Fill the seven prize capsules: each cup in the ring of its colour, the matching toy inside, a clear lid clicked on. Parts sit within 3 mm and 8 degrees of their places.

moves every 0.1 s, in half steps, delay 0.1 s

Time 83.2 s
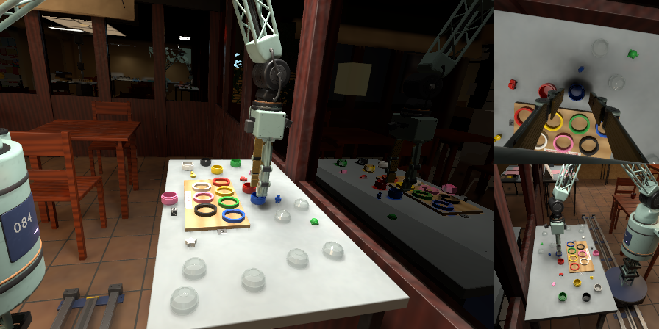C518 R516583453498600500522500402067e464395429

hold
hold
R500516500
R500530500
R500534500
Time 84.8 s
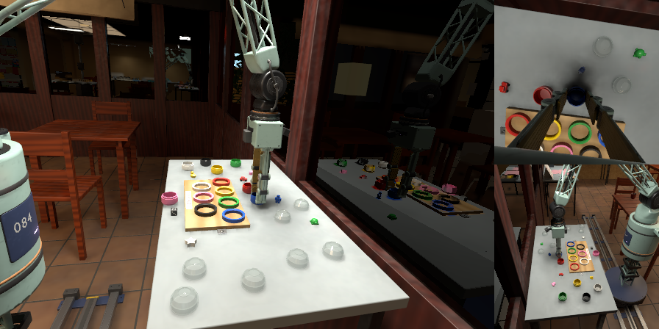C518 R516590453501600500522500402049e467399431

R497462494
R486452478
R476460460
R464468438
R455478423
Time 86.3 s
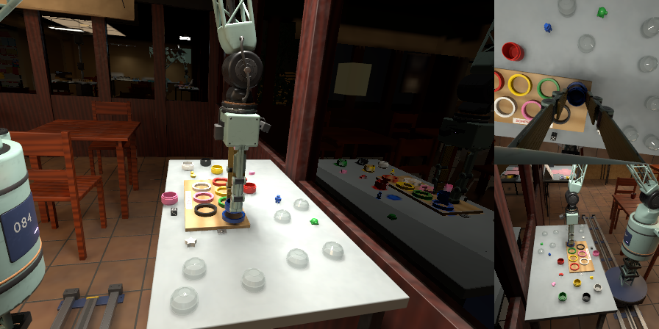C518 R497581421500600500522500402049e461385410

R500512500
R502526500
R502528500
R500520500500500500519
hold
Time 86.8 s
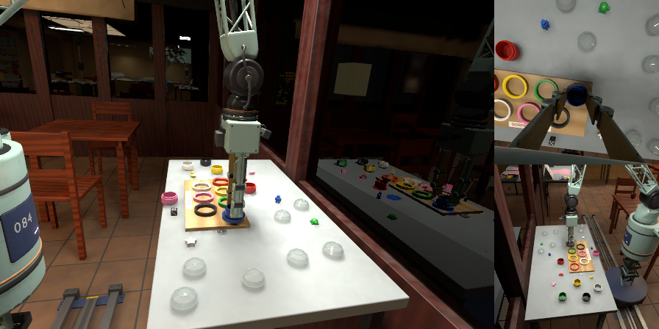C518 R497586421500600500522500402049e464389411

hold
R500500500
hold
hold
hold
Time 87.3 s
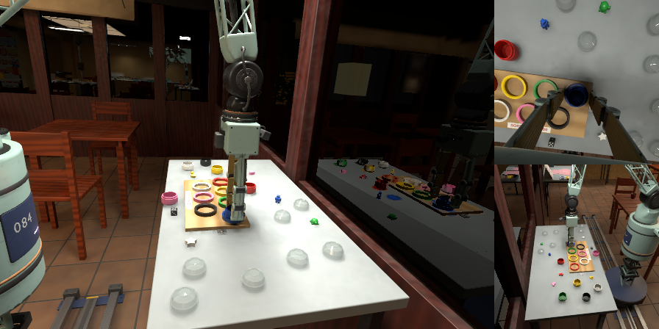C518 R497587421500600500522500402068e465389411

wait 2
R500480500
R500462502
R502452510
R505462524
R511476545
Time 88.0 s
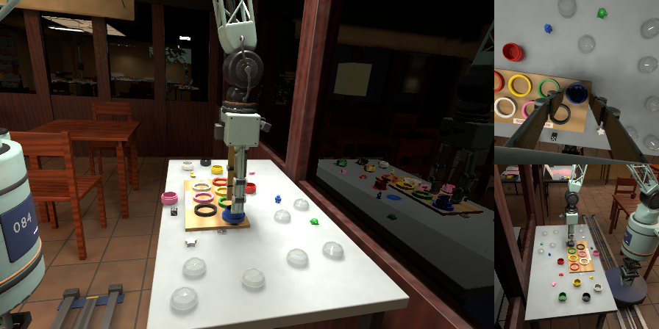C518 R497579422500600500522500402068e458383411

R512488563
R520498584
R523500595500500500500
R522500602
R522502604
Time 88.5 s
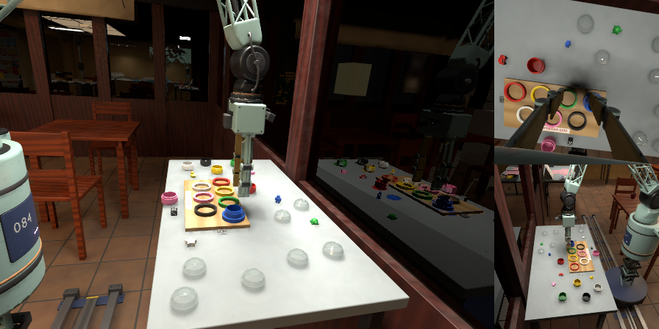C518 R502577442500600499522499402068e456386425

R524506603
R524512601
R519514590
R516518574
R512524551
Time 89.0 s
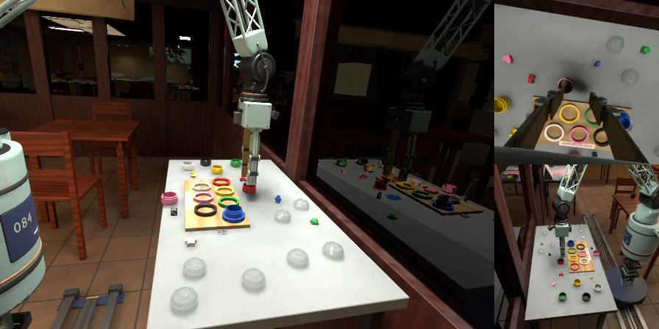C518 R508579468499600498522498402068e457393441

R508526529
R502518512
hold
hold
hold
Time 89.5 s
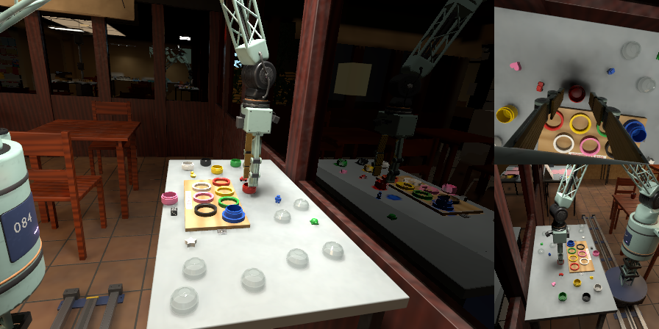C518 R509583473500600499522499402068e458396444

hold
R498516500
R498530498
R500534498
R500524498
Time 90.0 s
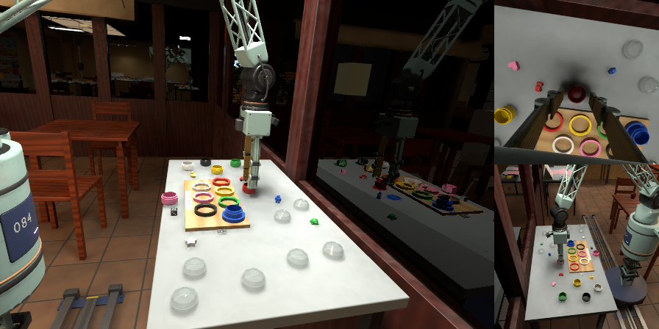C518 R509586473500600500522500402068e460398444

R500512500
hold
hold
R500500500500500500477
R500500500
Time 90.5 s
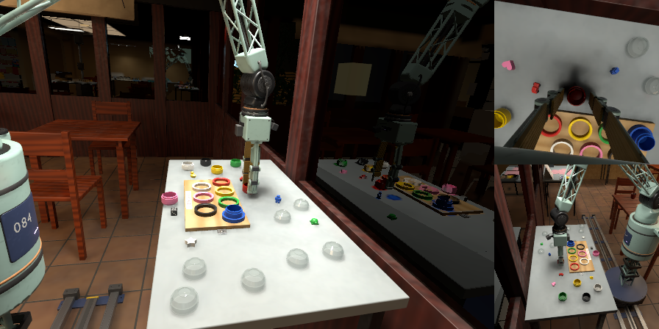C518 R509590473500600500522500402068e462401445

hold
hold
hold
hold
R498480502502500500495
R494460503
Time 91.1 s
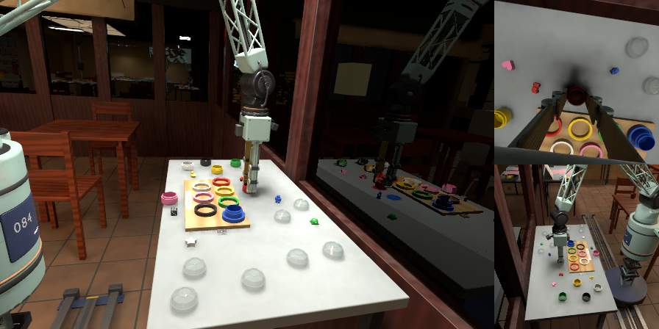C518 R509589473500600500522500402049e461401445

R475450509500500500500
R454460517
R430472528
R415480533
R417492532
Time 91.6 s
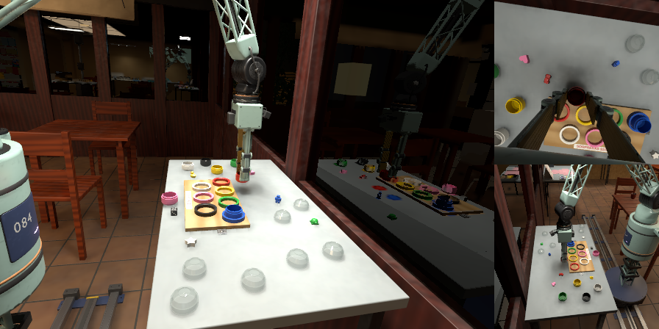C518 R500580476501600501522500402049e452391445

R428502526
R451514520
R472518512
R489514504
hold
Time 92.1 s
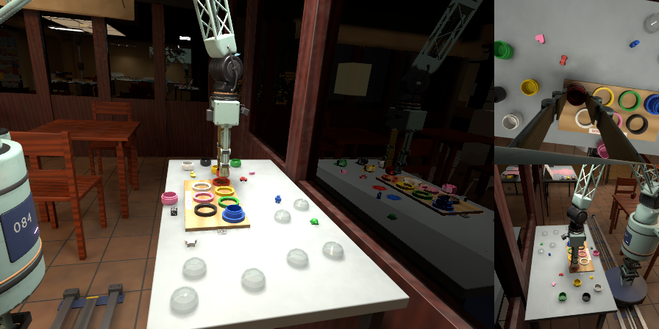C518 R484581483501600500522500402049e444389452

hold
hold
R498514500
R498528500
R500530502
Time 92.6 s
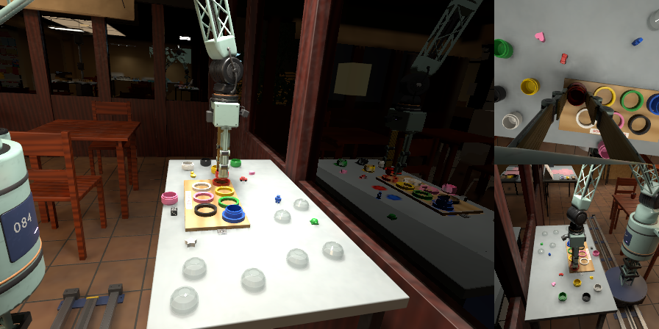C518 R483583483500600500522500402049e446391454

R500518500500500500519
R500508500
R500504500
hold
hold
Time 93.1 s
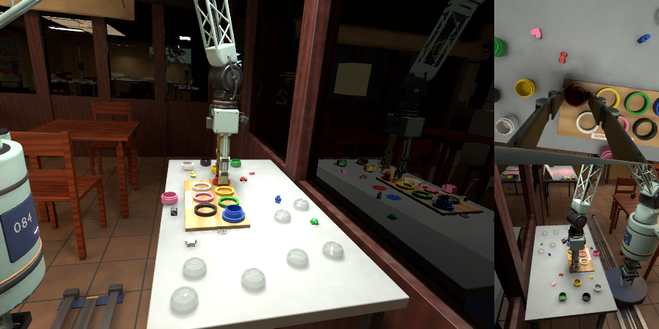C518 R483587483500600500522500402068e447393455

hold
R500478500
R500458500
R496450509
R495462525
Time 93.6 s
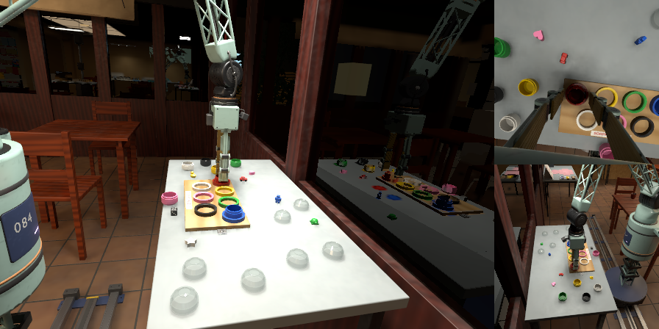C518 R483581483500600500522500402068e443388452

R491478549
R487490570
R481502591
R477508602
R478512596
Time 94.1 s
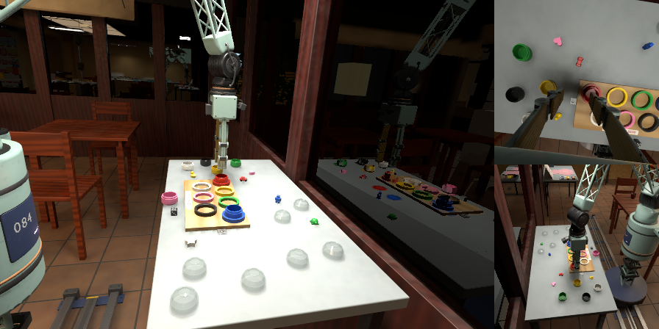C518 R480577497500600500522500402068e438389459

R481518583
R489526557
R494530532
R498520511
R500506502
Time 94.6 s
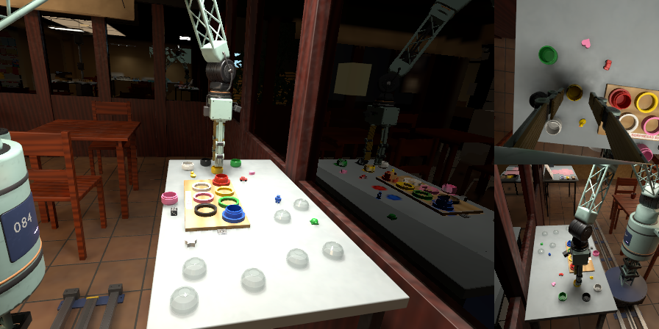C518 R476582516500600499522499402068e435397472

hold
hold
R498516502
R497530505
R499536504
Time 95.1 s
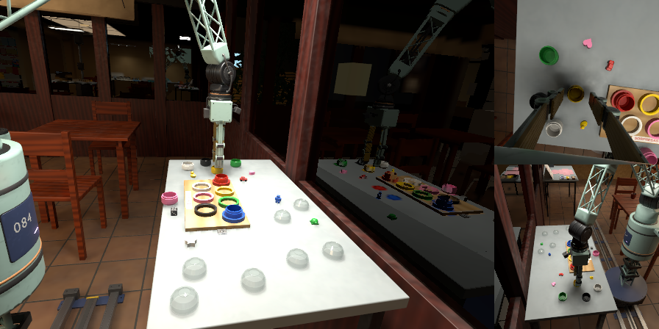C518 R476585517500600500522500402068e437399473

R500524502
R500512500
hold
hold
R500498500500500500477
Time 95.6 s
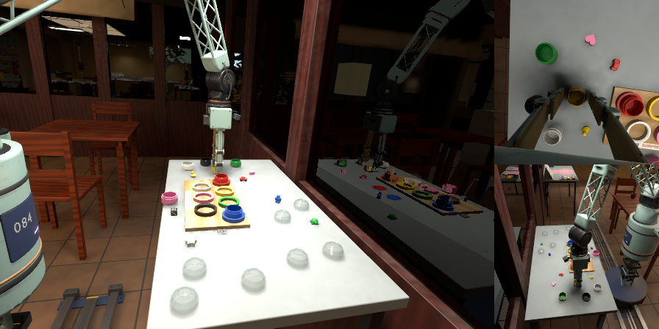C518 R476590517500600500522500402068e438402475

hold
hold
hold
hold
hold
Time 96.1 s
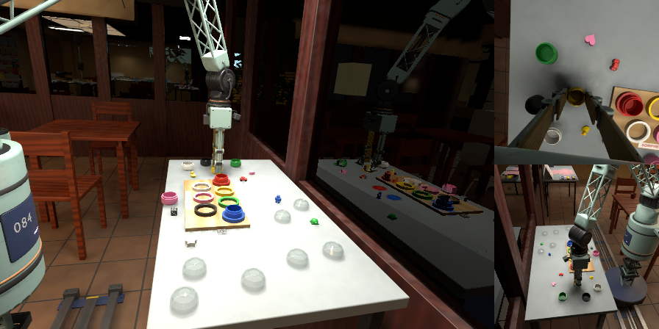C518 R476590517500600500522500402049e438401475

R500500500500500500495
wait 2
R500478498
R502458491
R506448466
R513456442
R520466413
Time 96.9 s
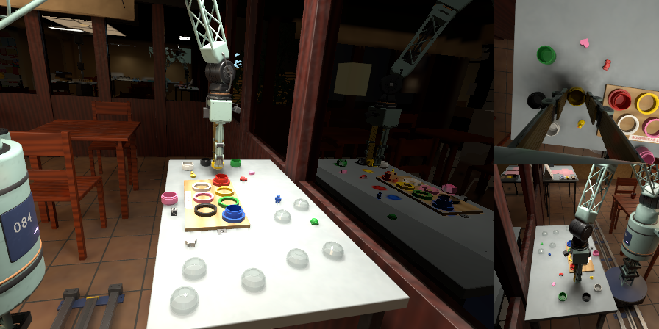C518 R477581511500600501522501402049e436394468

R523472398
R526484391498500500500
R525490387
R525498387
R523504390
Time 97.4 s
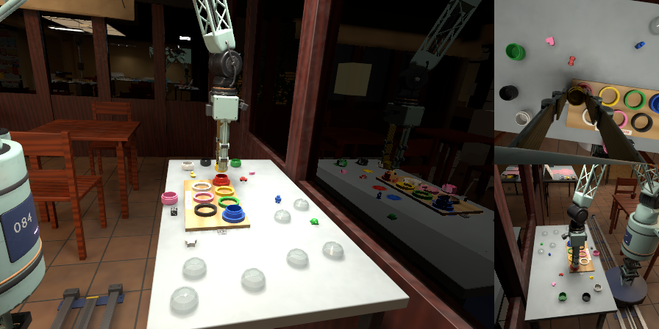C518 R483576485500600502522502402049e441386452

R521510400
R518514415
R513522440
R508526466
R504520487
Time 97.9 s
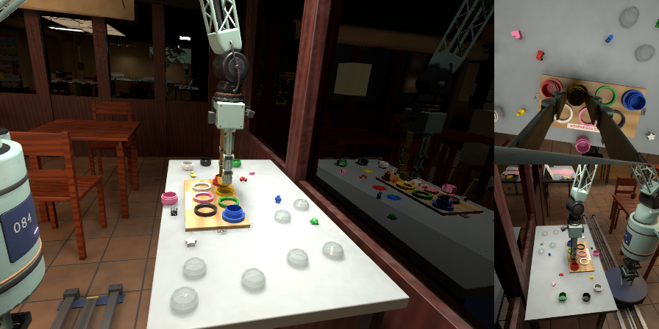C518 R487580463500600502522502402049e449385439

hold
hold
hold
R500514500
R500526500
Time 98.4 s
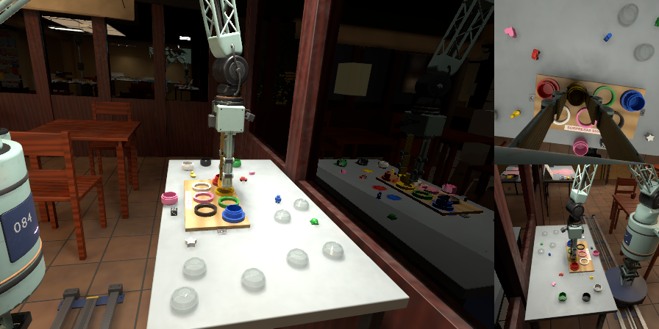C518 R488582462500600500522500402049e451388440

R500528502
R500518500500500500519
R500508500
hold
hold
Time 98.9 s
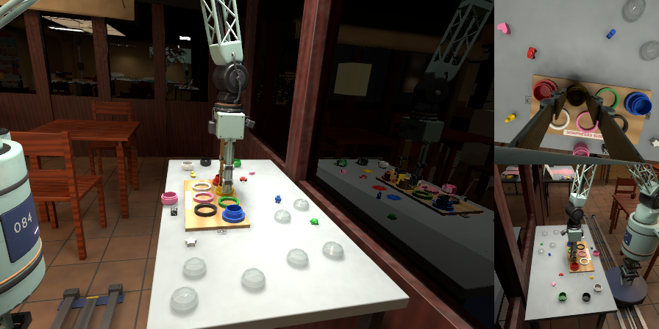C518 R488587462500600500522500402059e454391442

R500500500
hold
hold
hold
R500478500
R498456502
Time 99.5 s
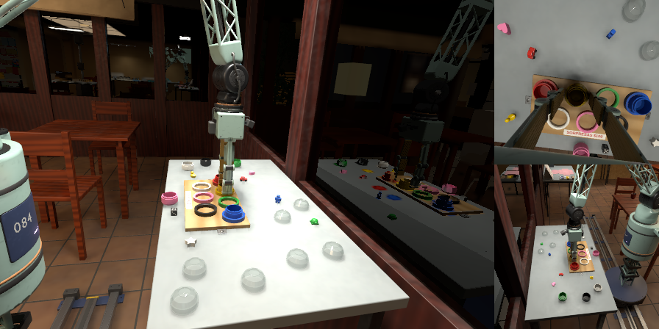C518 R488585462500600500522500402068e453390441

R492450510
R482464524
R466478547
R452488568
R443496582
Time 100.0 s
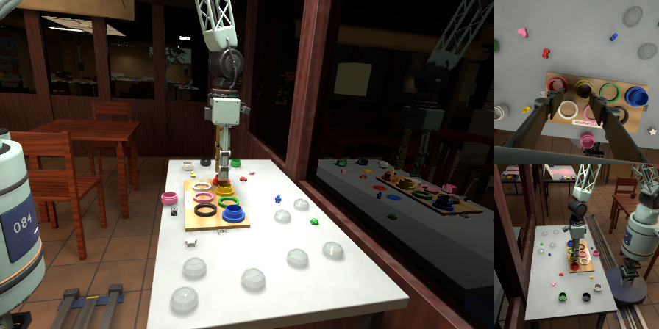C518 R483576469500600500522500402068e445384442

R436498590
R432498593
R431502595
R431504597
R433506596
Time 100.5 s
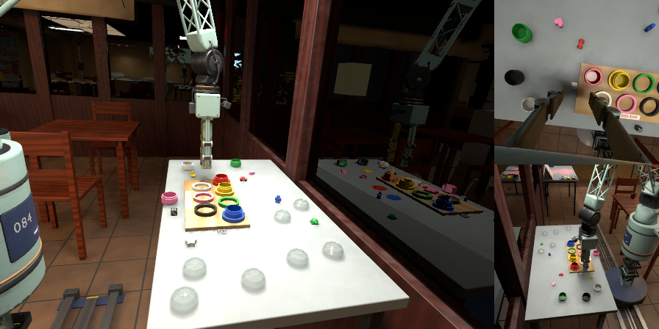C518 R464576496501600499522498402068e429384462

R433508594
R432512593
R437514587
R445518576
R464524554
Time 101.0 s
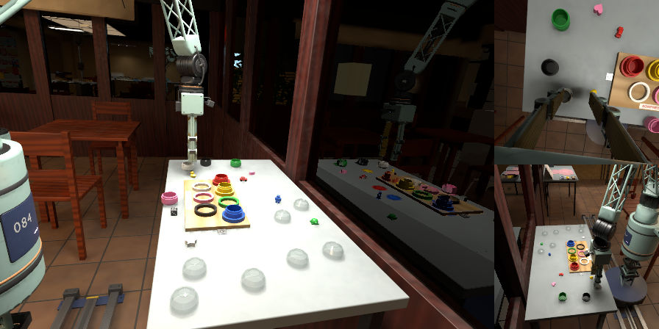C518 R447579519501600498522498402068e417389477

R477528531
R490520512
hold
hold
hold
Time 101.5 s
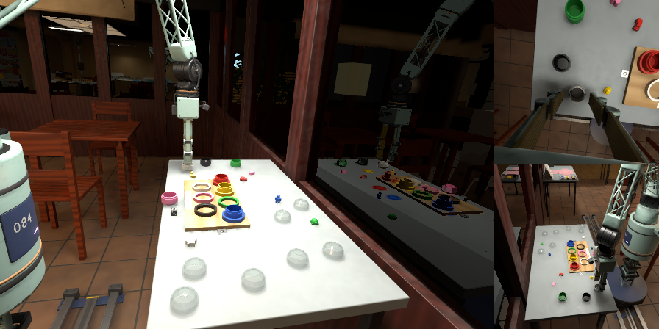C518 R444583523500600499522499402068e416392481

R502516500
R502530498
R502536498
R500526498
R500512500
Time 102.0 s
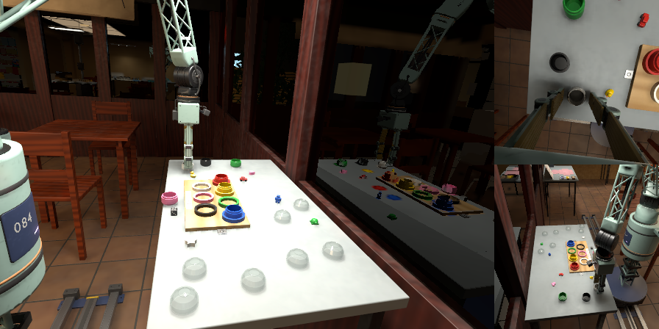C518 R444589523500600500522500402068e419395483

hold
hold
R500500500500500500477
hold
hold
hold
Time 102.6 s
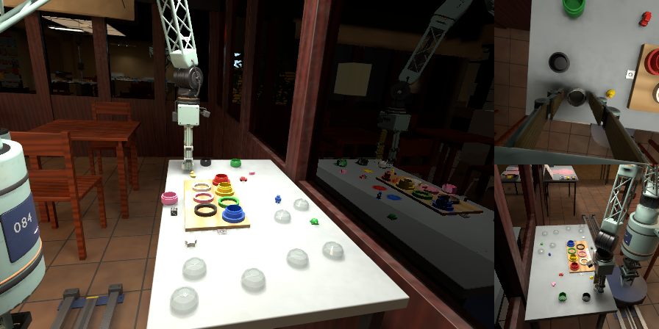C518 R444590523500600500522500402065e419397484

hold
hold
hold
R500500500500500500496
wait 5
R500480498
R501462494
R510454476
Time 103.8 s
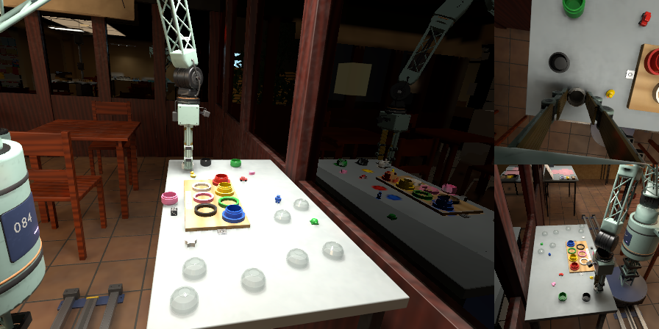C518 R444587523500600500522500402048e418393482

R520462457
R530470433
R535474418
R539482409
R541488405
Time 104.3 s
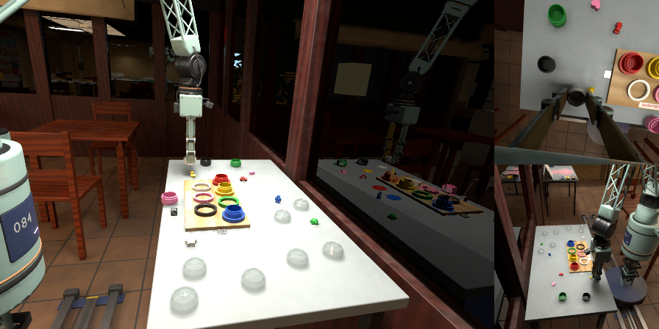C518 R450579510500600501522501402048e421386471

R541494405
R541498405
R539502405
R539506407
R535510418
